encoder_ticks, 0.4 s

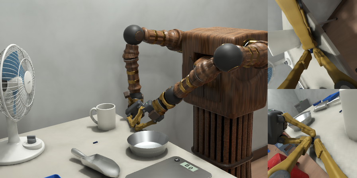R joints 109 -1 1 114 -53 81 36, 472 -65 20, 57 80 -20, 54 -55 -64, 6. L joints 103 18 51 111 18 35 20, 490 -34 21, 54 -53 -65, -58 31 -75, 6. Torso joints 241. Camera 1210 1068 567, -52 -80 -28, -83 56 -4
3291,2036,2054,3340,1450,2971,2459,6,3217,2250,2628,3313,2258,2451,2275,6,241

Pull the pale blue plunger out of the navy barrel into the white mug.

3285,2035,2053,3333,1448,2960,2468,0,3213,2246,2628,3310,2258,2465,2279,2,240
